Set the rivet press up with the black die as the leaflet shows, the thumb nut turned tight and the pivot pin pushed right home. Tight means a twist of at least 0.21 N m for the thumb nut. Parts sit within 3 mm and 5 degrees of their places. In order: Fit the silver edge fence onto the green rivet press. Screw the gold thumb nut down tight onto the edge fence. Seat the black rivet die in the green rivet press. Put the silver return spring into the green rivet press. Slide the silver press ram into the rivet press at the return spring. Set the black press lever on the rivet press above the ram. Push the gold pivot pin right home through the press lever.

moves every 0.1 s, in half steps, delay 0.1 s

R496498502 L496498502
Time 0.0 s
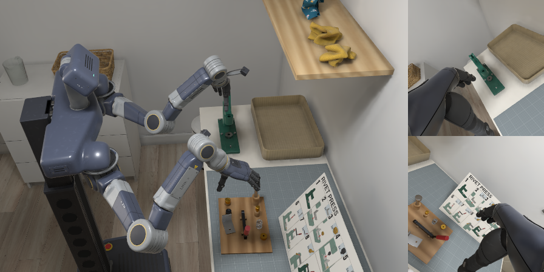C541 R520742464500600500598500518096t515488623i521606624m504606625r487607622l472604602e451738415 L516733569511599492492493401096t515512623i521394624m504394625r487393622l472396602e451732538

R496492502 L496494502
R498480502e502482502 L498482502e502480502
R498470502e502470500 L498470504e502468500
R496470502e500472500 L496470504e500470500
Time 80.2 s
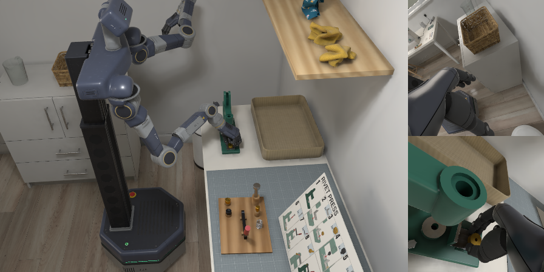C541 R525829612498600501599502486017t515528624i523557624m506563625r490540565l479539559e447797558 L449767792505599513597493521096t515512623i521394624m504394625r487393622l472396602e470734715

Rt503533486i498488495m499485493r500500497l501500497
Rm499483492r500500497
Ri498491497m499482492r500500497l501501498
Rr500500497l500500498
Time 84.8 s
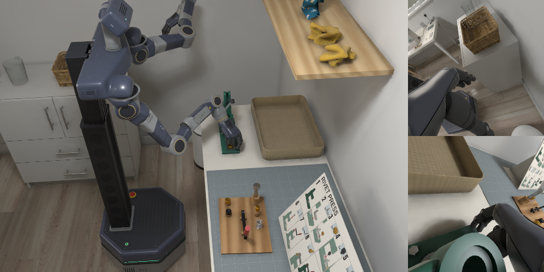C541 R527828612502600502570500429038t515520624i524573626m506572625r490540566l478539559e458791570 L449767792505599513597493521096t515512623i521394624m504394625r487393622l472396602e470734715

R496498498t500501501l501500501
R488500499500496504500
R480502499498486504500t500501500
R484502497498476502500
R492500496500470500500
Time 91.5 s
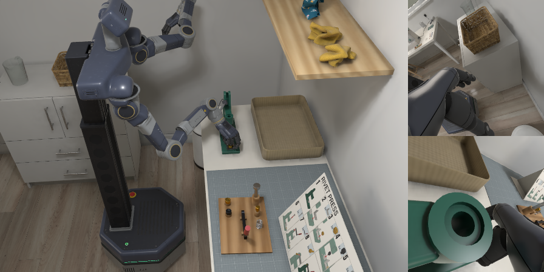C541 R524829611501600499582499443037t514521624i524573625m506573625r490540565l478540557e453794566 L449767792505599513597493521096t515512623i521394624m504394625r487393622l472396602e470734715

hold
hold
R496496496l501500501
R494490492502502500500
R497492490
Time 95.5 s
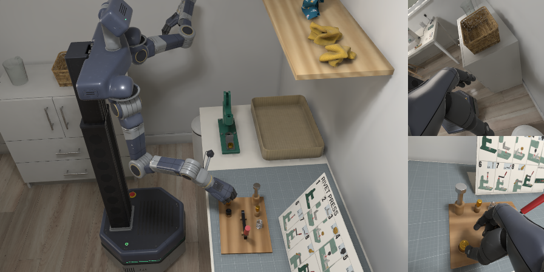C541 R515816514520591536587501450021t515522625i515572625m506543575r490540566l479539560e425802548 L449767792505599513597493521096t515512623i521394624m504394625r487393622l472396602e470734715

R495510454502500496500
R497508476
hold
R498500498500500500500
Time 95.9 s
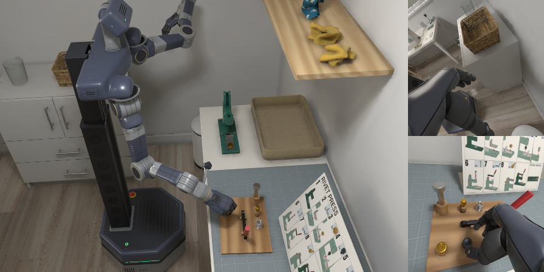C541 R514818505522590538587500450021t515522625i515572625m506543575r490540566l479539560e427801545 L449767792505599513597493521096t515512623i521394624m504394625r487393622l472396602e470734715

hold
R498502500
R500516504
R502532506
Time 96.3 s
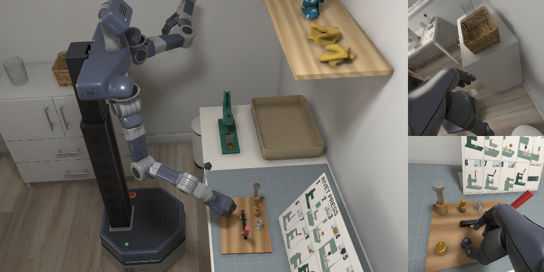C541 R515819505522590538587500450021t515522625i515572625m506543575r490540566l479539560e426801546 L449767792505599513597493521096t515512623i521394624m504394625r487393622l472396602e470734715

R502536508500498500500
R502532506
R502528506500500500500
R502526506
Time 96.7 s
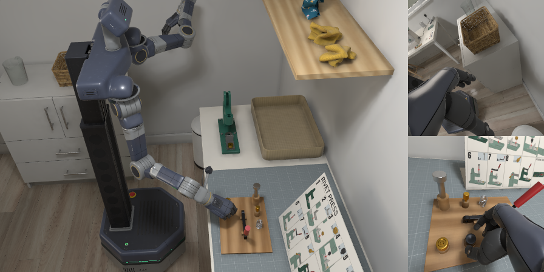C541 R515827507521590538587500451021t515522625i515572625m506543575r490540566l479539560e425802548 L449767792505599513597493521096t515512623i521394624m504394625r487393622l472396602e470734715

R500516504
hold
hold
Rt500505500i500497500
R498500498t500507500i500496500
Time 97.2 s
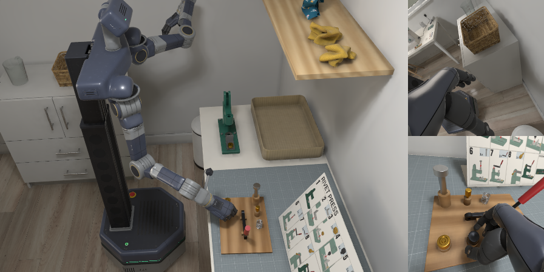C541 R515829507521590538587500451021t515522625i515572625m506543575r490540566l479539560e425802549 L449767792505599513597493521096t515512623i521394624m504394625r487393622l472396602e470734715

Ri500496500
Rt500506500i500496500
Rt500505500i500496500
Rt500505500i500496500
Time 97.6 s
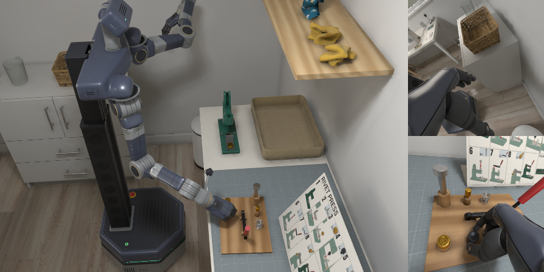C541 R515829507522590538587500451011t515530625i515567625m506543575r490540566l479539560e425802549 L449767792505599513597493521096t515512623i521394624m504394625r487393622l472396602e470734715

Rt500502499i500498500
Rt501509497i501491498m500500498r500500498l500500499
Rt501516494i502485495m500500497r500500497l501500497
Rt502518494i503482494m500500497r500500497
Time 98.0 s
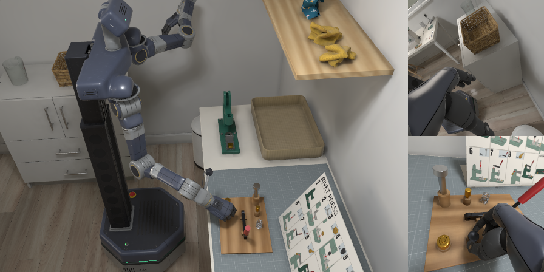C541 R515829507522590538587500451008t515532624i515566625m507544573r490540565l479539558e425802549 L449767792505599513597493521096t515512623i521394624m504394625r487393622l472396602e470734715

Rm500500497r500500497l501501497
Rt502518494i503482494m500500497r500500497
Ri502482494m500500497r500500497l500500498
Rm500500497r500500497l500500498
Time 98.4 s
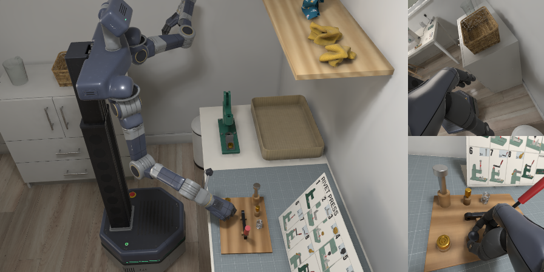C541 R515829507521590538587500451007t515532624i516565625m507544569r490540561l479540555e425802549 L449767792505599513597493521096t515512623i521394624m504394625r487393622l472396602e470734715

hold
R498496498m500500497r500501497l500501498
R498480498
R500460502m500500497l500501498
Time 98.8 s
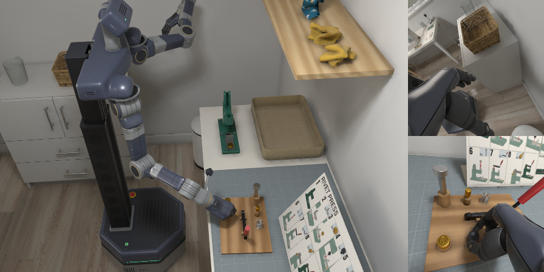C541 R515827507522590538587500451007t515532624i515565625m507544566r490541558l479541553e425802549 L449767792505599513597493521096t515512623i521394624m504394625r487393622l472396602e470734715

R503452524500498502500m500501498r500501498
R505454552
R507460577500496502500
R509466591500496502500m500501499r499502499l500501499
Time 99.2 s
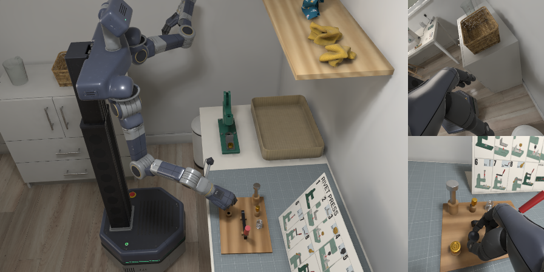C541 R517818518520590538588501452008t515532624i515565625m507545564r490541556l478541551e425802550 L449767792505599513597493521096t515512623i521394624m504394625r487393622l472396602e470734715

R508474599500496504500
R508478601500496504500
R506484603500496504500
R504490604500496502500
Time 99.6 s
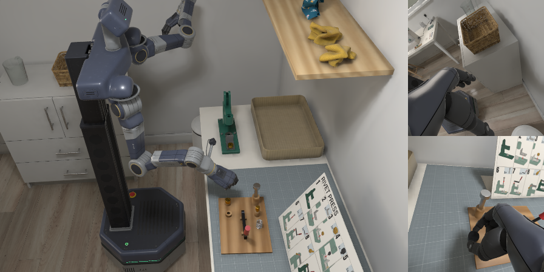C541 R519813540516591538589503455008t515532624i515565625m507545563r490543556l478542551e422803555 L449767792505599513597493521096t515512623i521394624m504394625r487393622l472396602e470734715

R502494606500496502500
R500498606500496504500
R496502604500496502500
R492506604500494502500
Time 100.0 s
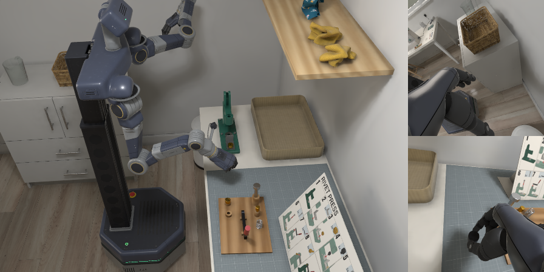C541 R519813564513592538590504457008t515532624i515565625m507545563r490543556l478542551e420804559 L449767792505599513597493521096t515512623i521394624m504394625r487393622l472396602e470734715

R490510604500494500500
R486510603502494500500
R480512601502494498500
R478514601502494498500
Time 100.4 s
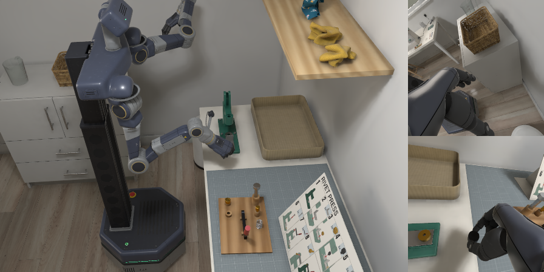C541 R516815587512592538592505461008t515532624i515565625m507545563r490543556l478542551e417804560 L449767792505599513597493521096t515512623i521394624m504394625r487393622l472396602e470734715

R474514601502494498500
R474514601502492496500
R476516599502492494500
R480516597502492494500
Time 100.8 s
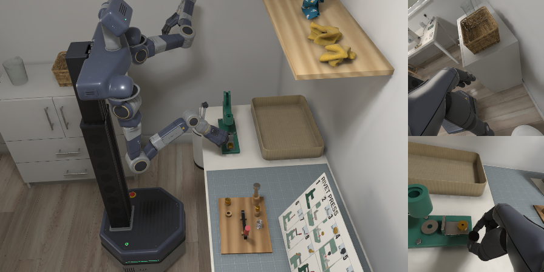C541 R511819610512591540594502466008t515532624i515565625m507545563r490543556l478542551e418804560 L449767792505599513597493521096t515512623i521394624m504394625r487393622l472396602e470734715

R493516590504492496500e547498491
R507514575504494496500
R521510549
R524506530502498498500
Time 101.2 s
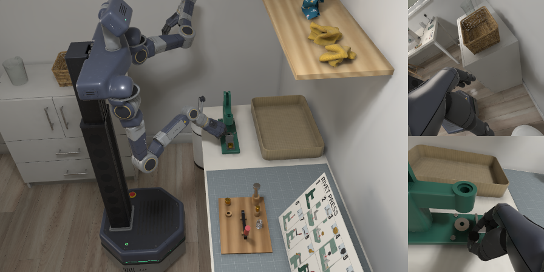C541 R512822627513590542595501470008t515532624i515565625m507545563r490543556l478542551e429803559 L449767792505599513597493521096t515512623i521394624m504394625r487393622l472396602e470735715

R517502511
hold
hold
hold
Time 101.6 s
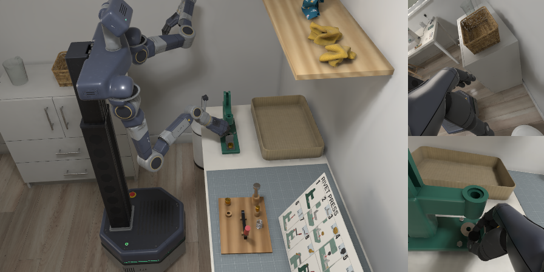C541 R514822629513590543596500470008t515532624i515565625m507545563r490543556l478542551e431802559 L449767792505599513597493521096t515512623i521394624m504394625r487393622l472396602e470735715

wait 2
R498500498
hold
R498500498498500500500
hold
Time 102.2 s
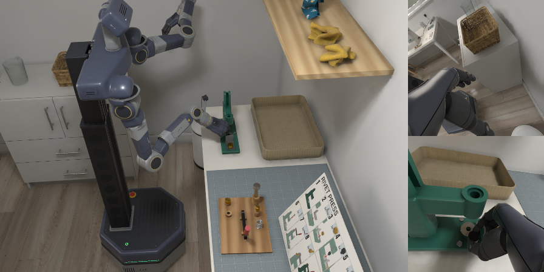C541 R515823629513590542596500470008t515532624i515565625m507545563r490543556l478542551e432802559 L449767792505599513597493521096t515512623i521394624m504394625r487393622l472396602e470735715

hold
R510498501502500500500
R522498505502500498500
R528498508502500498500
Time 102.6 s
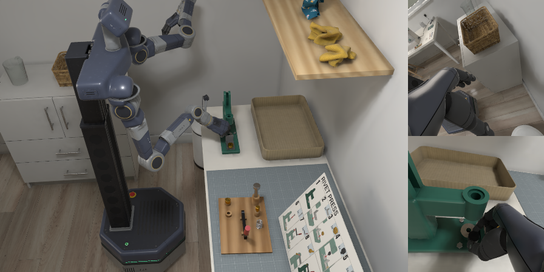C541 R517823629513590542596500470008t515532624i515565625m507545563r490543556l478542551e434802559 L449767792505599513597493521096t515512623i521394624m504394625r487393622l472396602e470735715

R526500508
R520502507502500498500
R512504505
R504506500502500500500
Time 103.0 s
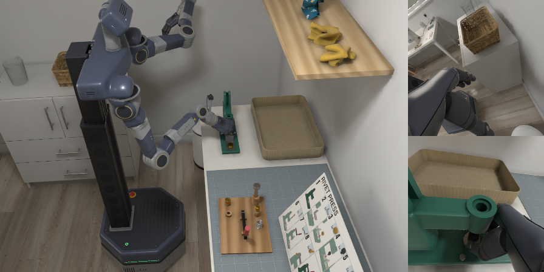C541 R522824631514589543596500470008t515532624i515565625m507545563r490543556l478542551e438801560 L449767792505599513597493521096t515512623i521394624m504394625r487393622l472396602e470735715

R500510498
R498514496
R496518496t501517494
R498520498
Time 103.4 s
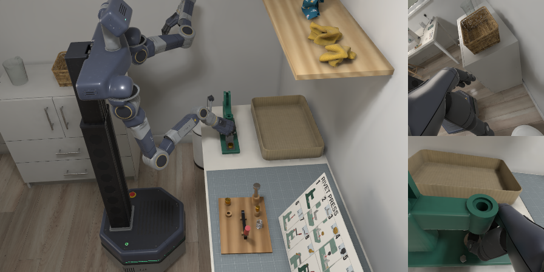C541 R522825631514588544596499471008t516533624i515565625m507545563r490543556l478542551e438801559 L449767792505599513597493521096t515512623i521394624m504394625r487393622l472396602e470734715

hold
hold
hold
R496502498
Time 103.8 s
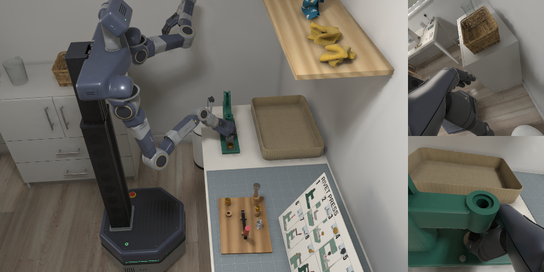C541 R522827631514589544596500470008t515532624i515565625m507545563r490543556l478542551e437801560 L449767792505599513597493521096t515512623i521394624m504394625r487393622l472396602e470735715

R498492494
hold
hold
hold
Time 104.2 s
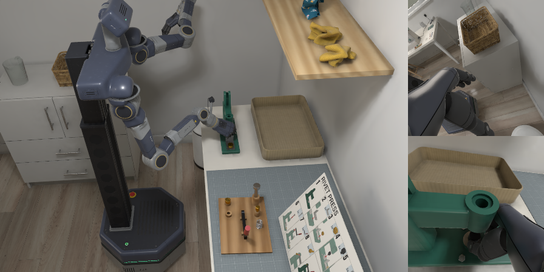C541 R522826631514589544596500471008t515532624i515565625m507545563r490543556l478542551e437801559 L449767792505599513597493521096t515512623i521394624m504394625r487393622l472396602e470735715

hold
R498502500496500500500
R498504500494500500500
R498502500
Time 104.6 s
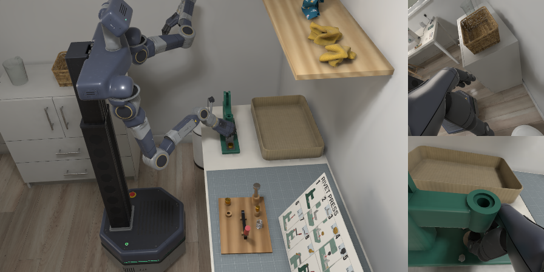C541 R522827631514590542596499471008t515532624i515565625m507545563r490543556l478542551e438801560 L449767792505599513597493521096t515512623i521394624m504394625r487393622l472396602e470735715

hold
hold
Rt500509498i501491498
Rt500501500i500499500
Rt500499500i500501500
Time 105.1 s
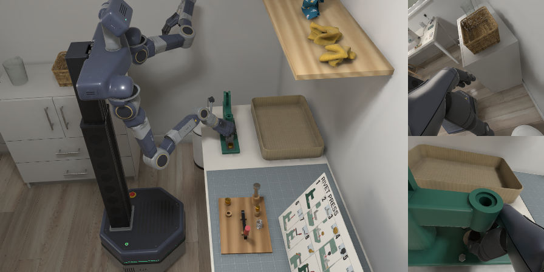C541 R522827631514590542596499471009t515531624i515565625m507545563r490543556l478542551e438801560 L449767792505599513597493521096t515512623i521394624m504394625r487393622l472396602e470735715

Rt500498500i500503500
Rt500497500i500503500
hold
Rt500498500i500499500m500500501
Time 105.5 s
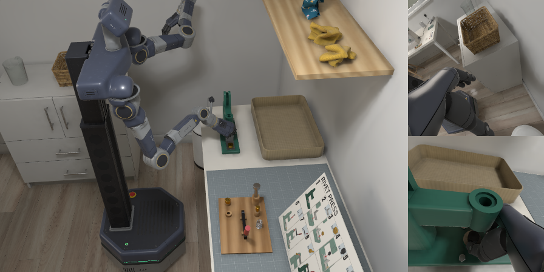C541 R522827631514590542596499471014t515528624i515569625m507545563r490543556l478542551e438801560 L449767792505599513597493521096t515512623i521394624m504394625r487393622l472396602e470735715

Rt500497500i500499500m500499505r500499502l500499501
Rm500499506r500498506l501498505
Ri500501500m500500506r500498505l500498504
Rm499499506r500498504l501498506
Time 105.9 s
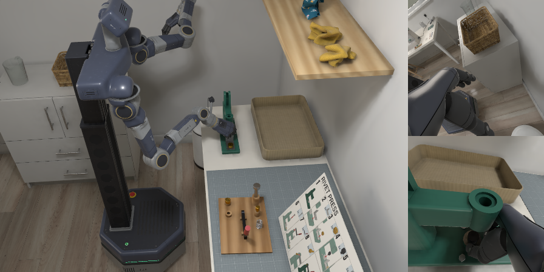C541 R522827631514590542596499471016t515525624i515569625m507544569r490541560l478540554e438801560 L449767792505599513597493521096t515512623i521394624m504394625r487393622l472396602e470735715

Rr500498503
Rt500499500m500499503r500499503l501500504
R498492496t501496500i500503500m500500502
R497482490r500500502
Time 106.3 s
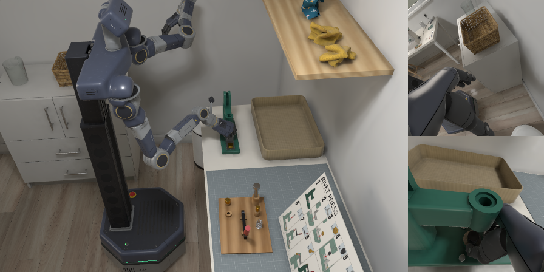C541 R522827631514590542596499471018t515524624i515570625m506543573r490539564l479539559e438801560 L449767792505599513597493521096t515512623i521394624m504394625r487393622l472396602e470735715

R493468482t500497500r500500502
R491456477r500501501
R492456459500506500500r500501501
R498468434502514500500
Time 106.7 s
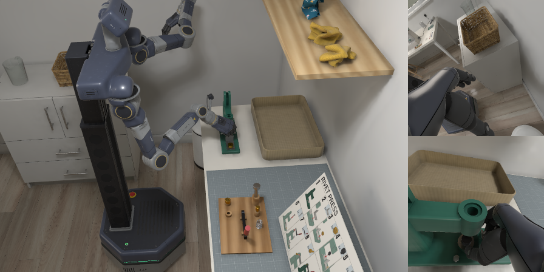C541 R521818625515590541595499469022t515521624i515572625m506543574r490540566l479539560e437801559 L449767792505599513597493521096t515512623i521394624m504394625r487393622l472396602e470735715

R503482412504520500500
R506494400504524500500
R504500394502526500500
R505500392502526500500
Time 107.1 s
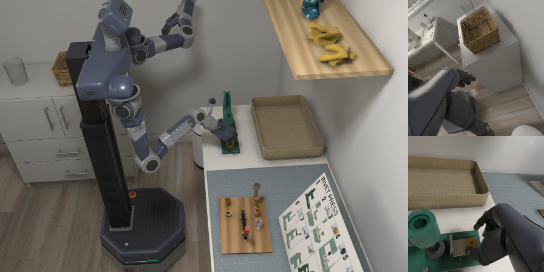C541 R523816604522589541588500453022t515521624i515572625m506543574r490540566l479539560e426803558 L449767792505599513597493521096t515512623i521394624m504394625r487393622l472396602e470735715

R505500392502526500500
R502500394502526500500
R502500394502528500500
R500498394502530500500
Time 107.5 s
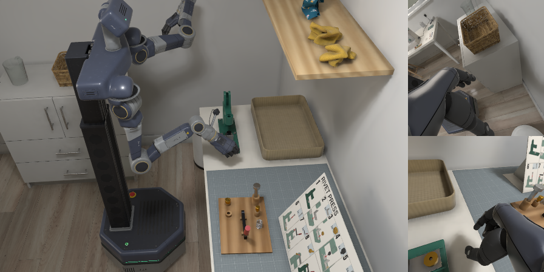C541 R524816581529588537577501436022t515521624i515572625m506543574r490540566l479539560e419804559 L449767792505599513597493521096t515512623i521394624m504394625r487393622l472396602e470735715

R500496394500530500500
R501494392500528500500
R503494392500528500500
R502494394500530498500
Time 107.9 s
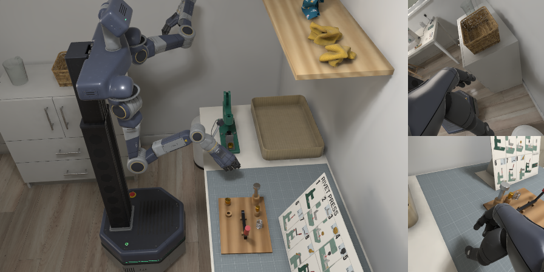C541 R525815557537588530561502421022t515521624i515572625m506543574r490540566l479539560e418804560 L449767792505599513597493521096t515512623i521394624m504394625r487393622l472396602e470735715

R504494394500528498500e515498483
R508494394500526498500
R512496395500526498500
R516496397498524498500
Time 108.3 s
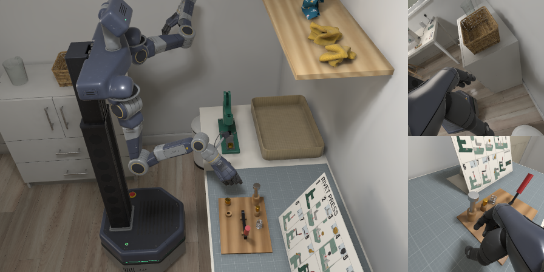C541 R528814534544587523543502410022t515521624i515572625m506543574r490540566l479539560e422803556 L449767792505599513597493521096t515512623i521394624m504394625r487393622l472396602e470734715

R518498397498522498500
R522500397500520498500
R528502398500518496500
R532504400500516496500
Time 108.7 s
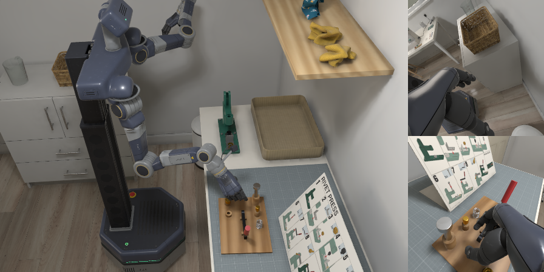C541 R533814511548586515529501404022t515521624i515572625m506543574r490540566l479539560e431801549 L449767792505599513597493521096t515512623i521394624m504394625r487393622l472396602e470734715

R534508406500514496500
R533514418498512496500
R528522440498510496500
R520526463498508496500
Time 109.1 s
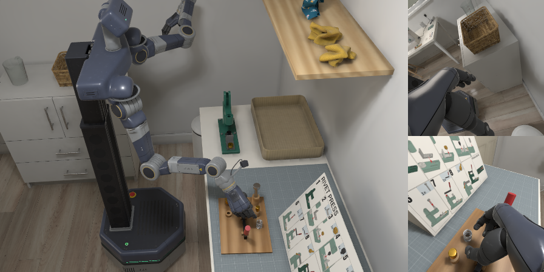C541 R541818493551585511520500402022t515521624i515572625m506543574r490540566l479539560e439797543 L449767792505599513597493521096t515512623i521394624m504394625r487393622l472396602e470734715

R511522483
R502510494500502500500
hold
hold
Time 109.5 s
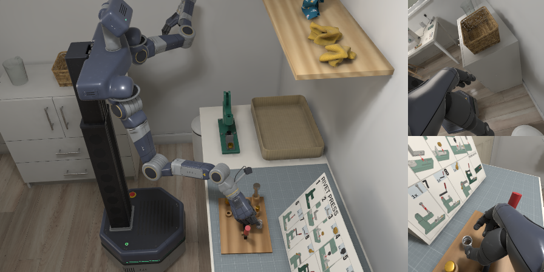C541 R542820491552585510518500402022t515521624i515572625m506543574r490540566l479539560e440797542 L449767792505599513597493521096t515512623i521394624m504394625r487393622l472396602e470734715

hold
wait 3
R498498502
hold
R498500500
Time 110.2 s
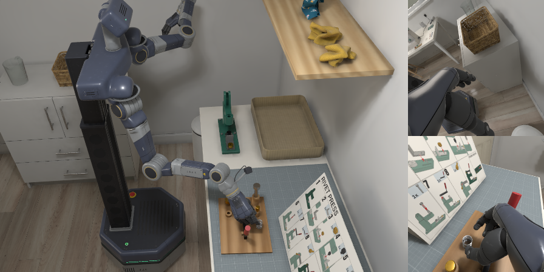C541 R542820491552585510518500402022t515521624i515572625m506543574r490540566l479539560e440797542 L449767792505599513597493521096t515512623i521394624m504394625r487393622l472396602e470734715

hold
R500502498
R504516500
R508532500e500498496
R508536500e500498494
